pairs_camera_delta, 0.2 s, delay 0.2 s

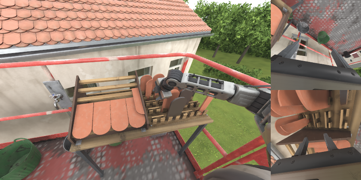R 136 28 585, -16 38 91, 23 91 -34, 52. L -512 110 170, -33 62 71, -74 29 -60, 110. Base. Head -21 37. Camera 592, 0 -80 -61

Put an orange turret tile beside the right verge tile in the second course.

R: position x=+77 y=-45 z=+7 rotation rx=-15.8 ry=+4.7 rz=-2.3 | L: position x=+0 y=+0 z=+0 | base forward=+0 left=+0 turn_left=+0.0
